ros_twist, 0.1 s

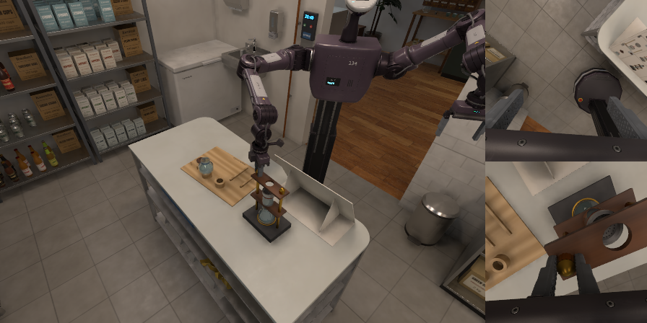R 571 -304 285, 1 -1 -100, 85 53 0, 23. L 483 395 534, 0 0 -100, 0 -100 0, 110. Base. Camera 1441 -170 1087, -74 -18 -65, -23 97 0

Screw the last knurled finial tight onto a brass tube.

right_twist: {linear: {x: 0.000, y: 0.000, z: 0.000}, angular: {x: 0.00, y: -0.02, z: -1.98}}
right_gripper: {position: 0.012}
left_twist: {linear: {x: 0.000, y: 0.000, z: 0.000}, angular: {x: 0.00, y: 0.00, z: 0.00}}
left_gripper: {position: 0.110}
cmd_vel: {linear: {x: 0.000, y: 0.000}, angular: {z: 0.00}}
